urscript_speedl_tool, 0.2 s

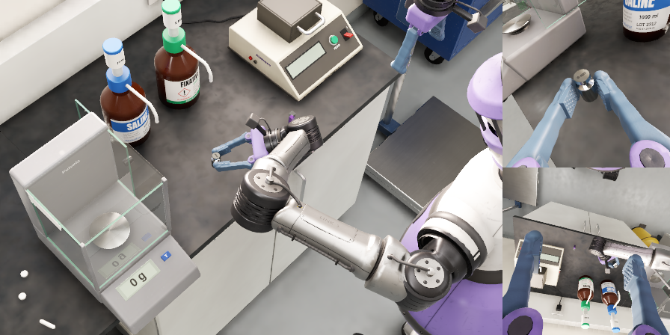R 337 1031 912, 0 100 0, -70 0 -71, 100. L -34 1449 933, -92 37 -10, -11 -1 99, 20. Camera 1541, 2 85 53, 100 -3 0

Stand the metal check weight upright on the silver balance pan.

speedl(in_tool([0.000, 0.000, 0.000, 0.00, 0.00, 0.00]), a=5) # right
rq_move(0) # right
speedl(in_tool([0.109, -0.116, 0.119, 0.62, 0.02, -0.31]), a=5) # left
rq_move(255) # left
